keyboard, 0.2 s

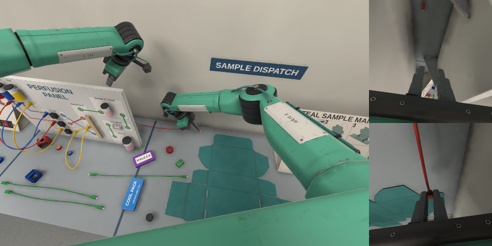R 58 697 518, 57 82 -9, 18 -1 98, 10. L -284 416 545, -56 82 12, -22 -1 -98, 22. Base. Camera 758, 0 78 63, 100 0 0

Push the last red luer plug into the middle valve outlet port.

R> d15 r16 s14 x10 L> d31 f21 s2 e1
